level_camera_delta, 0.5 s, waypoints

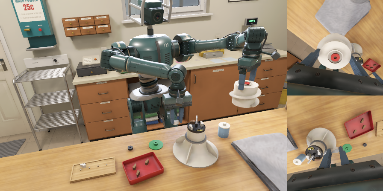R 109 445 679, -2 100 1, -99 -1 -16, 25. L 433 338 771, 1 100 0, -76 1 -65, 93. Base. Camera 1508, -3 43 90, 100 7 0

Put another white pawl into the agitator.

R605493520499528500497 L500499500500500500492 B500500500
